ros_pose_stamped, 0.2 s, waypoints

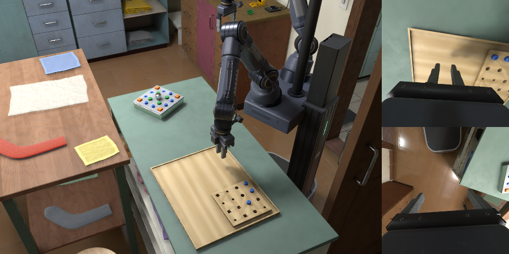R 446 -1 309, 0 0 -100, 0 100 0, 110. L -19 604 82, 0 0 -100, -95 31 0, 27. Base. Camera -691 1522 1157, 52 -57 -64, -74 -67 -1
right_pose: {position: {x: 0.4456, y: -0.0012, z: 0.3087}, orientation: {x: 0.000, y: -1.000, z: 0.001, w: 0.001}}
right_gripper: {position: 0.1100}
left_pose: {position: {x: -0.0192, y: 0.6042, z: 0.0816}, orientation: {x: -0.587, y: 0.810, z: -0.001, w: 0.002}}
left_gripper: {position: 0.0273}
base: {forward: 0.0000, left: 0.0000, turn_left: 0.000}

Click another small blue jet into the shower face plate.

right_pose: {position: {x: 0.4457, y: -0.0013, z: 0.3087}, orientation: {x: 0.000, y: -1.000, z: 0.001, w: 0.001}}
left_pose: {position: {x: -0.0739, y: 0.6122, z: 0.0816}, orientation: {x: -0.573, y: 0.820, z: -0.001, w: 0.001}}
